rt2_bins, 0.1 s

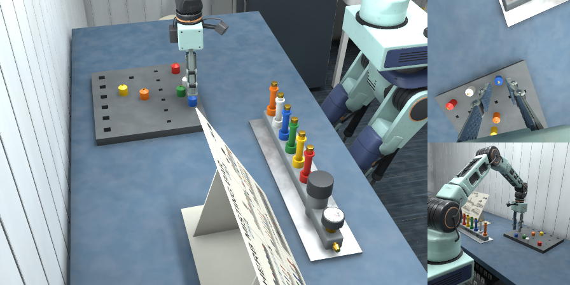R 622 139 89, 0 0 -100, 11 99 0, 40. Base. Camera 794 1314 834, -15 -77 -62, -98 20 -1

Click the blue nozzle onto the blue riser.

0 128 128 128 128 128 128 181 128 128 128
